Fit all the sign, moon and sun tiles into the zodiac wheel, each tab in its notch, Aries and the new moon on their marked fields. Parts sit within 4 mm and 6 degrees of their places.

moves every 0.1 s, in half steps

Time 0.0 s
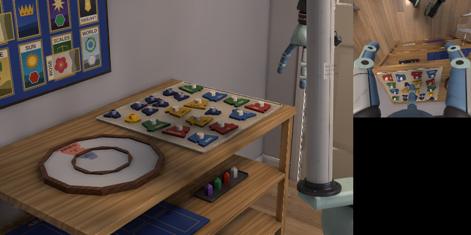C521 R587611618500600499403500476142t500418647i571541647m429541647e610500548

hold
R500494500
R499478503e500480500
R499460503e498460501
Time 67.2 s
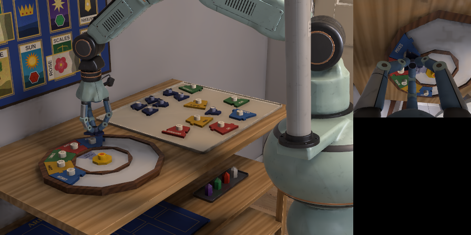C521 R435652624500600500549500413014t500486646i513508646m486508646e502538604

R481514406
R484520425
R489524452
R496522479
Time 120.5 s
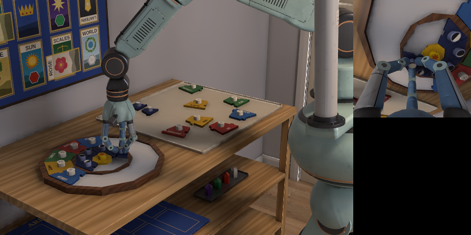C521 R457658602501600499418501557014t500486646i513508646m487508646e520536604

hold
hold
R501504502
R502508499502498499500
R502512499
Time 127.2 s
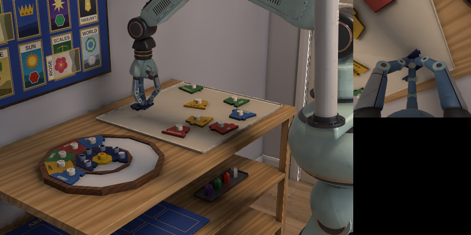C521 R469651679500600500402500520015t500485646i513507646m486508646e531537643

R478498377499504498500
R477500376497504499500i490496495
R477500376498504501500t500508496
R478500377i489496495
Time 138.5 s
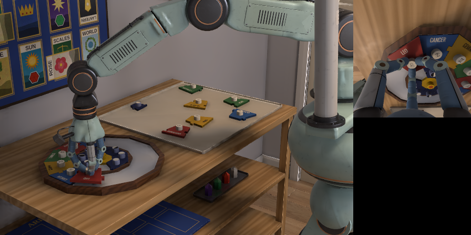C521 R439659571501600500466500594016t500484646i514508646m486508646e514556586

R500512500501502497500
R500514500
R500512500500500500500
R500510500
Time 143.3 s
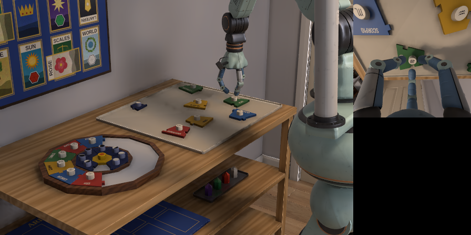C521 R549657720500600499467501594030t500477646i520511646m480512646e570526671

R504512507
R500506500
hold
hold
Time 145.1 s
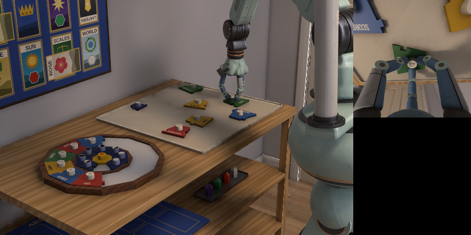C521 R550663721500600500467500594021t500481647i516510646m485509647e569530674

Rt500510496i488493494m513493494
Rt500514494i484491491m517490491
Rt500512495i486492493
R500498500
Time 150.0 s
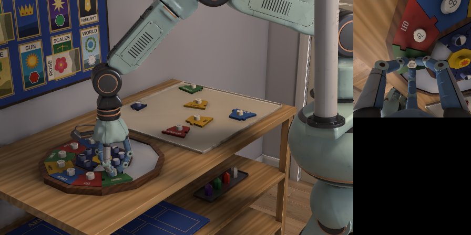C521 R454661573502600499517501599016t500483646i514508645m487508645e518542588

R500508500
R500506500
hold
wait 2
Rt500506497i493496497m508496496
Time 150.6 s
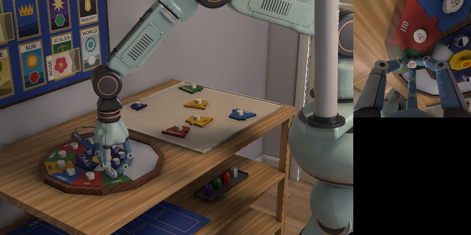C521 R454662573502600499517501599016t500483646i514508645m487508645e518542588

Rt500501500i499500500m501500500
Rt500498500i502501500m498501500
Rt500496500i503502500m497502500
Ri503502500m497501500
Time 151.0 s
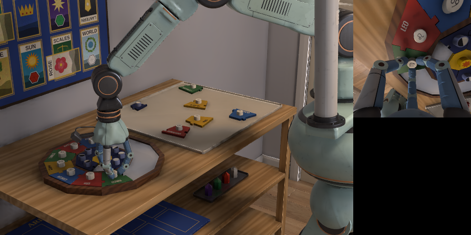C521 R454662573502600499517501599021t500481646i516510646m485509646e518542588

Ri502501500m498501500
Rt500498500i502501500m497502500
Rt500498501i502501501m497502501
R500496500t500498501i502501501m497502501
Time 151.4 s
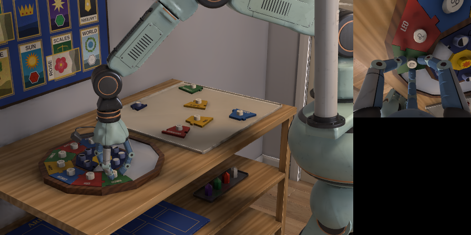C521 R454662573502600499517501599028t500477646i519511646m481511646e518542588

R500490500
R502482503t500499500
R505476508
R516474525i501500500
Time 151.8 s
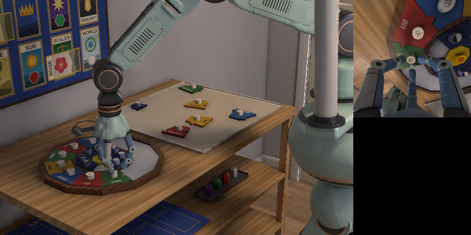C521 R455658575502600499517501599031t500476647i520512646m480512647e519539589

R532476551500498500500
R543480577
R554488594500498500500
R562496603
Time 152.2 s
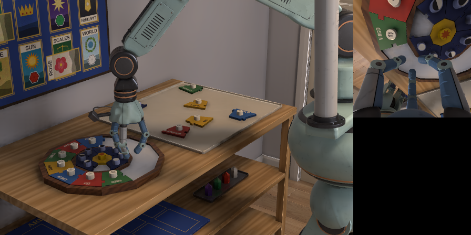C521 R465654592501600498516501599031t500476647i521512646m480512647e523529598

R564500606500498500500
R564500606
R563500605502498499500
R563500605
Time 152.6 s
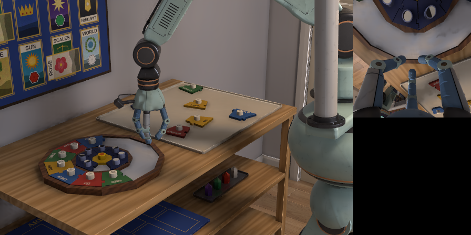C521 R479654616501600498514502599031t500476647i521512646m480512647e529521611

R561500606502498499500
R561500606
R563500605502498499500
R563500605
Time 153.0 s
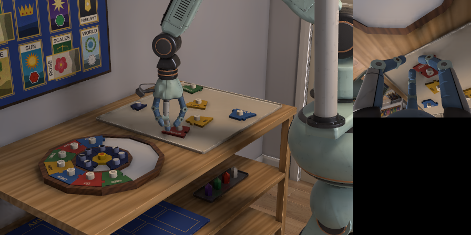C521 R492654639501600499513501599031t500476647i521512646m480512647e535517625

R564500606503498501500
R563500605
R562502603502498499500
R561506601
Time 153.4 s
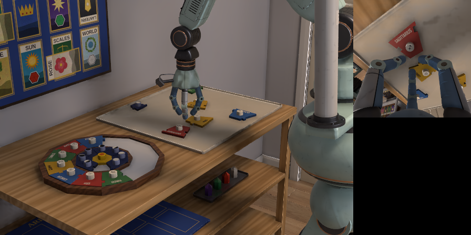C521 R506654662500600499512501599031t500476647i521512646m480512647e543516638

R555510593502498499500
R542514571
R526518545
R511516521
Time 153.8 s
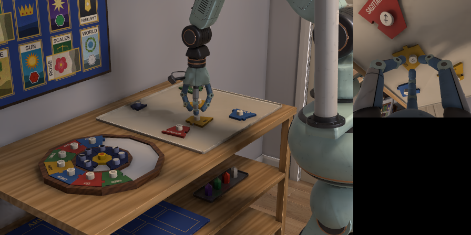C521 R514658676500600499511501599031t500476647i521512646m480512647e547519648

R504514507
R500508500
hold
R500500500
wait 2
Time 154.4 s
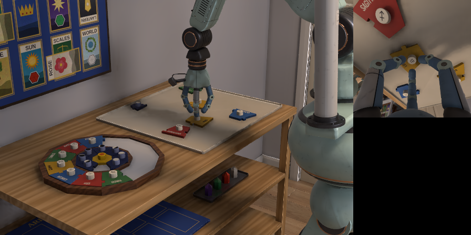C521 R514659676500600500511500599031t500476647i521512646m480512647e547520649

R500516500
R500530500
R500524500
hold
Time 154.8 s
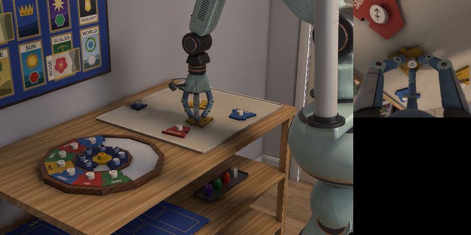C521 R514663676501600500511500599031t500476647i521512646m480512647e545523650

hold
hold
Rt500510500i491495500m504497500
hold
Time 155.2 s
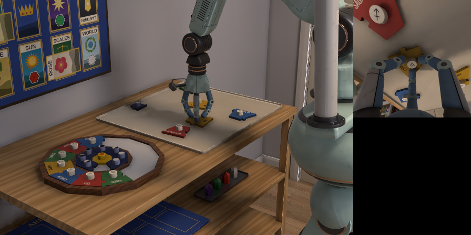C521 R514663676500600500511500599028t500479647i519511647m481512647e545523650

Rt500505500i495498500m504497500
Ri500500499m505497500
Rt500504499i496497498m503498499
Rt500509497i489493495m508496496
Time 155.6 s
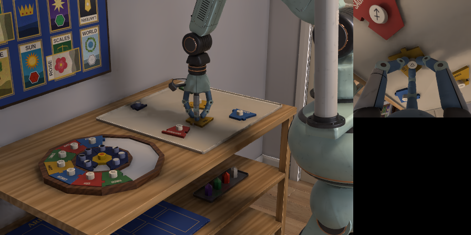C521 R514663676500600500511500599019t500483647i515509647m484509647e545523650

Rt500511495i486492493m511494494
Rm511494494
R500496500
R499486498
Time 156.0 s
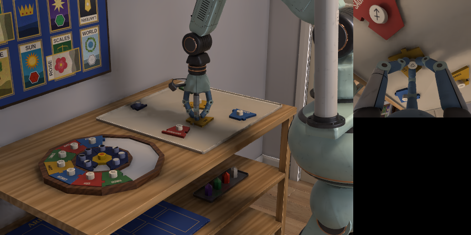C521 R514663676500600500511500599016t500485647i514509647m485509647e545523650

R496474493i488492493
R491462482
R480458461
R466460434500502500500
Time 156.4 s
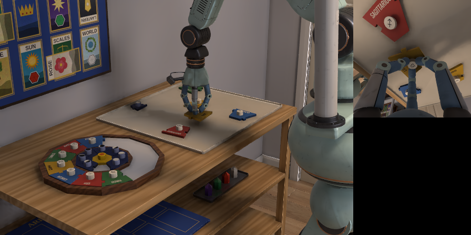C521 R512656671500600500511500599016t500485647i514508647m485509647e546517645

R453470414500504500500
R448484401499506498500
R445494397
R446500395498504501500t500510495i487491493m512494493
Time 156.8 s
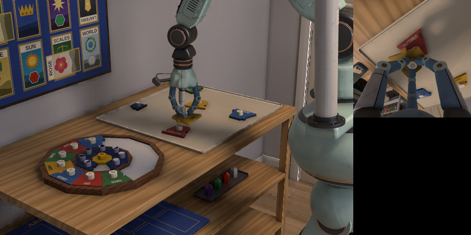C521 R501651651501600500514500599016t500485647i514508646m485509647e542514632

R446500395498506501500t500511494i486490492m513493492
R443500394498506501500t500510495i487491493m512494494
R444500396498504501500t500509496i488492494m510495495
R447500396498504501500i487492493m511494494
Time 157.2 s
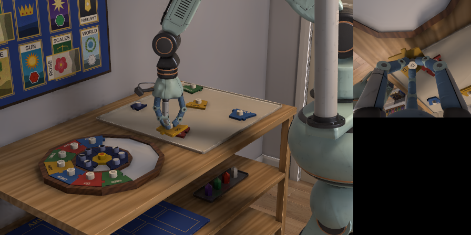C521 R489651628501600500518500598016t500485646i514508647m485509646e535515619

R444500396498506501500i488492494m510494495
R445500397500506500500t500510495i487492493m511494494
R444500396500504500500t500511495i485491492m513493494
R447502396498504501500t500509496i488492494m510495495
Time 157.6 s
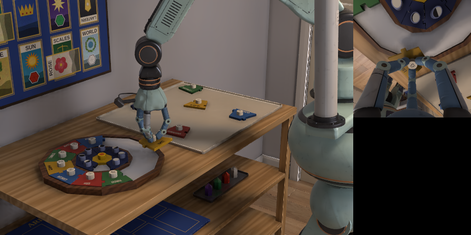C521 R477651604501600501522499598016t500485646i514508647m485509646e530519606

R450506401498504501500
R453512409498504501500
R463520429498504501500t500510495i487491493m511494494
R477524455t500509496i488492494m511494495
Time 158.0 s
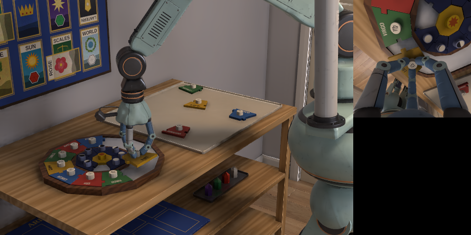C521 R468654585501600500525500597016t500485646i514508647m485509646e525527595

R487522480
R494516494
R500512500
hold
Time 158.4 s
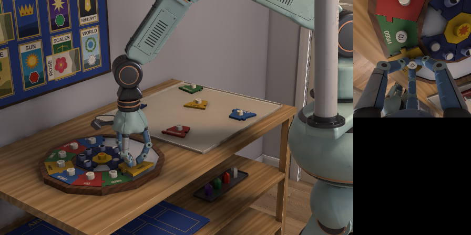C521 R466658582501600500525500597016t500485647i514508647m485509646e523530593

hold
hold
R500502500502500503500
R499506498506498506500
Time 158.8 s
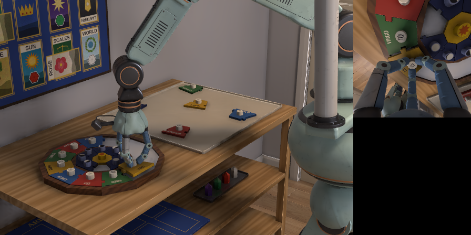C521 R466658582500600500525500597016t500485647i514508647m485509646e523530593

R501510497
R501514497
R500514500
R498510501
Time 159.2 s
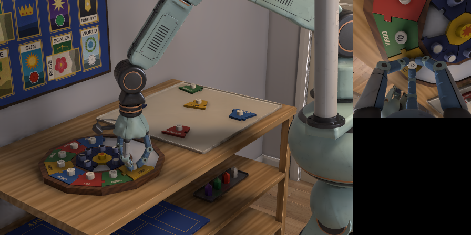C521 R466661582498600502524498597016t500485647i514508647m485509646e522531592

hold
R500502500
hold
hold
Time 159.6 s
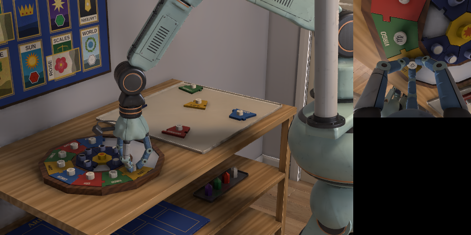C521 R466662582498600502524498597018t500484647i515508647m484509647e522532592

Rt500507497i491494495m508496496
Rt500502499i497498499m503499499
Rt500499500i501501500m499501500
Rt500497500i503502500m497501500
Rt500495500i504502500m496502500
Rt500492500i506504500m494503500
Rt500494500i504502500m497502500
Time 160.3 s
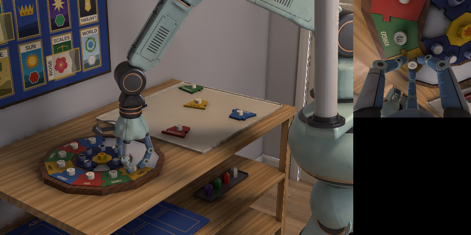C521 R466662582498600502524498597030t500477647i520511647m479512647e522532592

Rt500497500
hold
R500494500i500500499
R501486502
R508480509
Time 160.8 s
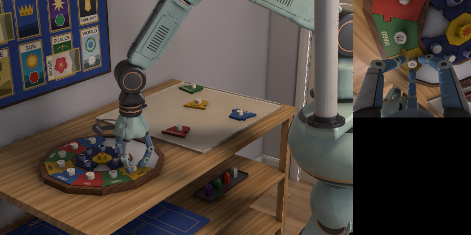C521 R466660582498600502524498597032t500476647i521512646m479512647e522531592

R521474522500498500500
R541474547500496500500
R558478570500494500500
R569486584499492498500
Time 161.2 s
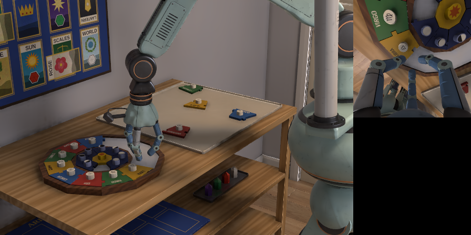C521 R474655592498600502522499598032t500476647i521512646m479512647e527523598

R576494592501490497500
R577500593501490497500
R577500593501492497500
R578500595499492498500
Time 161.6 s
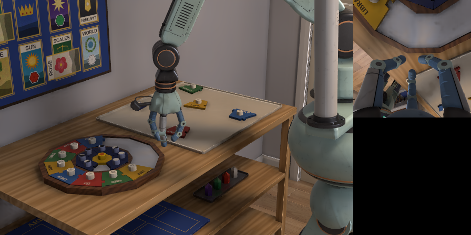C521 R491654612499600501515499599032t500476647i521512646m479512647e534515611

R576500592500490500500
R577500593502490499500
R580500594501492497500
R577500593501492497500
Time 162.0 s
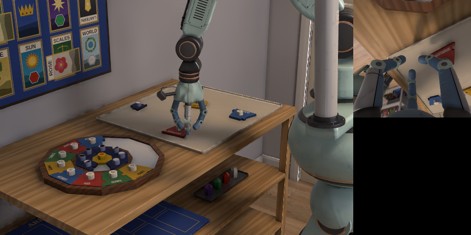C521 R508654633499600501508500600032t500476647i521512646m479512647e541511624

R577500593501492497500
R577500593502490499500
R578502595502490499500
R578500595501492497500
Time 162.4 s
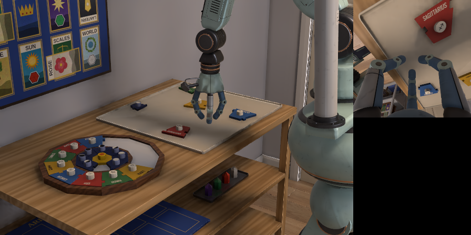C521 R525654653499600501501500600032t500476647i521512646m479512647e550509637

R577500593499492498500
R578500595499490498500
R577502593501490497500
R572508585502492499500
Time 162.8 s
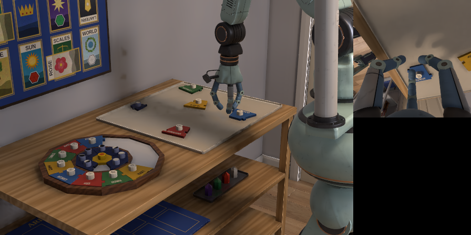C521 R541655674500600499494501600032t500476647i521512646m479512647e560510650

R562512572502492499500
R542514552
R522516528
R509516511
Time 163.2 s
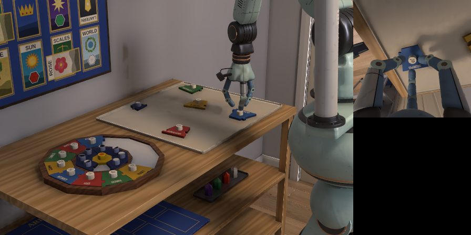C521 R551658685500600499491501600032t500476647i521512646m479512647e566513658

R502510503
hold
hold
R499500498500498500500
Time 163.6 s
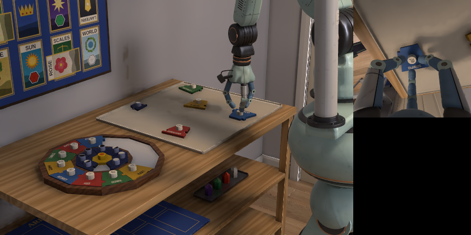C521 R551659686500600500491500600032t500476647i521512646m479512647e565514659

hold
hold
R500518500
R500532500
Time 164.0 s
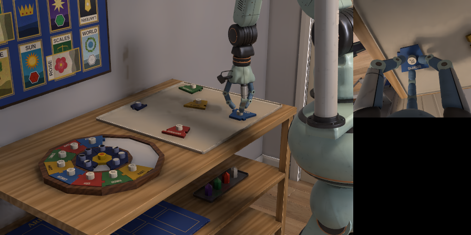C521 R551660686500600500490500599032t500476647i521512646m479512647e565515660

R498522501
hold
hold
R502500499
